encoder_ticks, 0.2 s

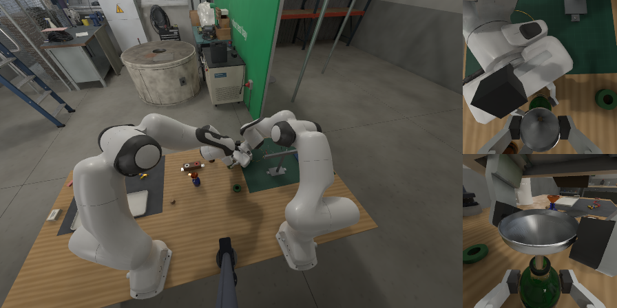R joints -2 55 14 97 54 88 30, 542 -89 907, -58 80 -16, 81 59 0, 47. L joints 20 31 23 116 30 17 104, 541 -89 980, 4 -47 -88, -100 -6 -1, 43. Camera -84 -10 1758, 63 -9 -77, -14 -99 0
2022,2668,2202,3149,2662,3052,2395,47,2279,2405,2311,3367,2393,2244,3233,43

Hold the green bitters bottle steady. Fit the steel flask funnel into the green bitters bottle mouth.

2022,2669,2202,3148,2661,3052,2396,39,2278,2410,2312,3367,2395,2239,3228,33
